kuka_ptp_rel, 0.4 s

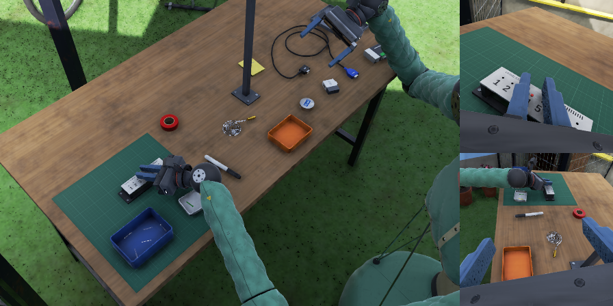R joints -11 48 54 141 -83 77 -27, 474 -465 1055, 74 55 -39, 67 -68 31, 110. L joints 58 11 -67 85 -3 -55 -118, 974 -178 819, 91 -28 -29, -29 -96 0, 17. Torso joints 527. Camera 711 570 1906, 1 -61 -80, -100 -3 1

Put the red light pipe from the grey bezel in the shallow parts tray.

R: PTP_REL {A1 0.02, A2 0.03, A3 -0.05, A4 -0.03, A5 -0.01, A6 -0.02, A7 0.00}
L: PTP_REL {A1 -0.05, A2 0.14, A3 0.01, A4 0.24, A5 0.02, A6 -0.11, A7 -0.01}
